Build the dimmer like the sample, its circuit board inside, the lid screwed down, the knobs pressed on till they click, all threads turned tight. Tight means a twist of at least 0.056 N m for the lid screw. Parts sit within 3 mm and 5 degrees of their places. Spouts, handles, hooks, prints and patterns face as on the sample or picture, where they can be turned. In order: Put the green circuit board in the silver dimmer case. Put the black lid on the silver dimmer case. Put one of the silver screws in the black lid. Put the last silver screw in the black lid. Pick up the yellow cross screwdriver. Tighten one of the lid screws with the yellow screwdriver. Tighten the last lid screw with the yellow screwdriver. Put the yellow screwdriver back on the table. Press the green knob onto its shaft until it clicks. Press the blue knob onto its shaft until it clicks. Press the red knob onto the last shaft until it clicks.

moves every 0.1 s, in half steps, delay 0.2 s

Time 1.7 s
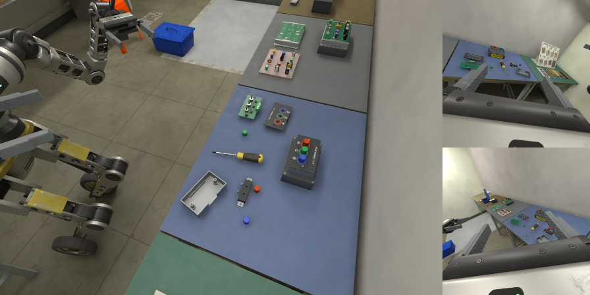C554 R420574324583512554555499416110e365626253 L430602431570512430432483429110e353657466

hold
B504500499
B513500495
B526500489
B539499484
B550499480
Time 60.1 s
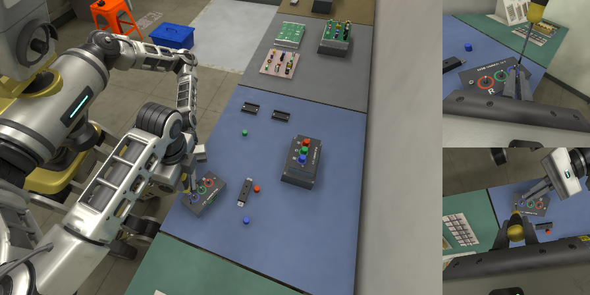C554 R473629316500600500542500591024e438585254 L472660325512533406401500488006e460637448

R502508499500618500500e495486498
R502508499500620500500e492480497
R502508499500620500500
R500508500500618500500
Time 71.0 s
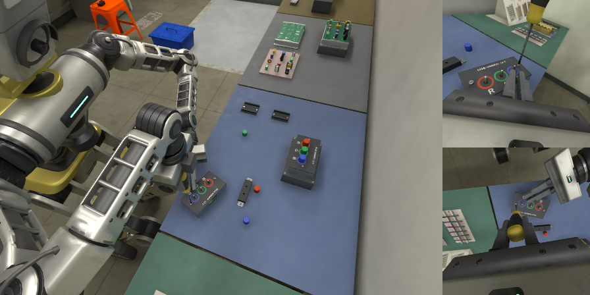C554 R473629316500600500535500594024e438588254 L472660325512533406401500488006e460637448

R500508500500624500500
R502508499500624500500
R502508499500624500500
R502508499500624500500
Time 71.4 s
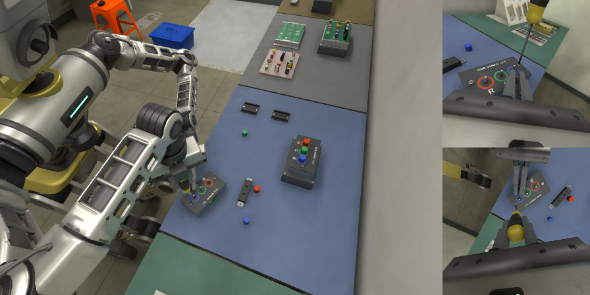C554 R473629316500600500595500532024e438585254 L472660325512533406401500488006e460637448

R502508499500622500500e496484500
R502508499500622500500
R500508500500624500500
R500508500500624500500
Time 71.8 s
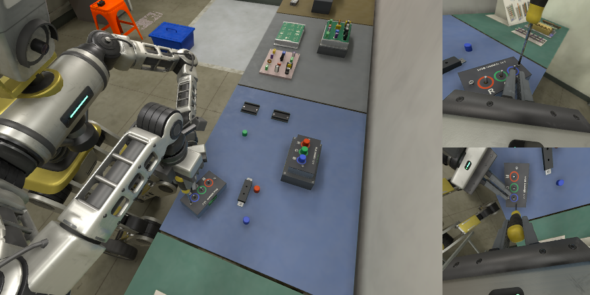C554 R473629316500600500585500447024e437582254 L472660325512533406401500488006e460637448

R499508498500624500500
R502508499500624500500e494482501
R500508500500622500500e495480502
R500508500500622500500e495482502
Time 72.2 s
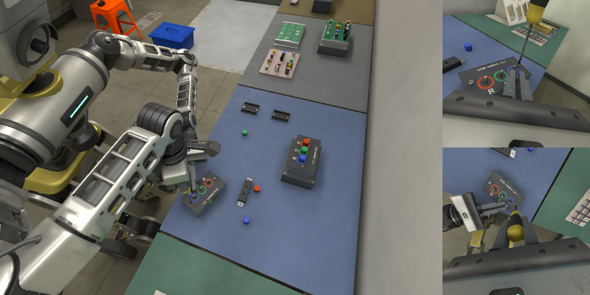C554 R473629316500600500512500401024e436579254 L472660325512533406401500488006e460637448

R500508500500624500500e494482501
R500508500500624500500
R500508500500624500500
R500508500500624500500
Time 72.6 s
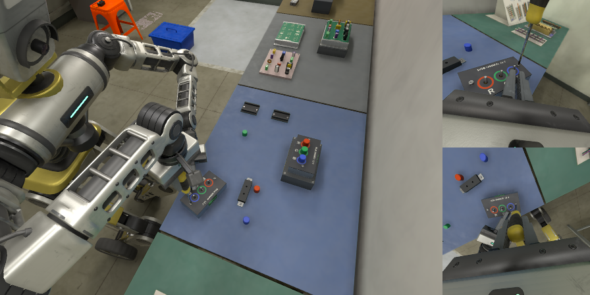C554 R473629316500600500430500428024e435575254 L472660325512533406401500488006e460637448

R500506500501614502500
R502500499501574502500
R500492500500522500500
R500492500500456500500
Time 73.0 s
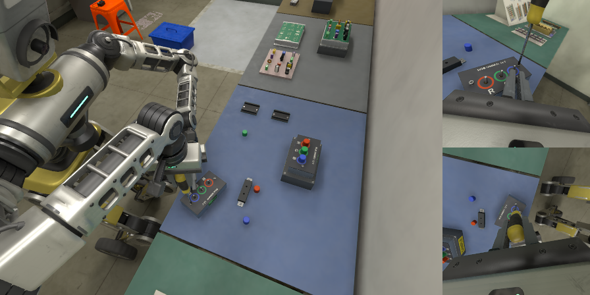C554 R473629316499600500400499503024e434571255 L472660325512533406401500488006e460637448

R500496500500406500500
R502500499500384500500e505516496
R502500499499380498500
R502500499499378498500
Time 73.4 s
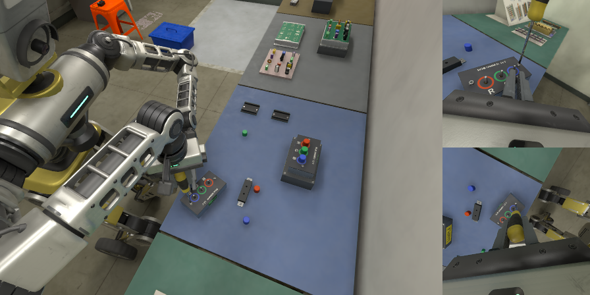C554 R473628316499600500407499464024e434573255 L472660325512533406401500488006e460637448

R500500500500378500500
R500500500500378500500
R500500500500378500500e504514498
R502500499500378500500
